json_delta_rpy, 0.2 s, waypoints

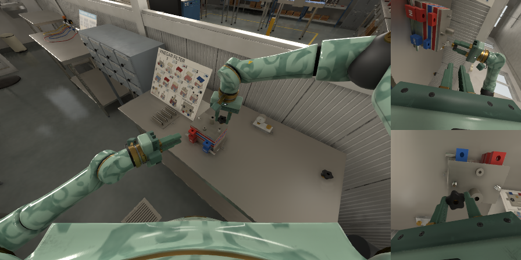R 505 -118 169, -1 -1 -100, 37 93 -1, 36. L 374 63 212, 56 -81 -18, 18 -9 98, 13. Base. Head 0 52. Camera 118 0 592, 61 0 -79, 0 -100 0

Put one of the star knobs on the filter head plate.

{"right": {"position": {"x": -2.6, "y": 1.1, "z": -2.5}, "grip": 0.24}, "left": {"position": {"x": -0.2, "y": -0.1, "z": 0.0}}}
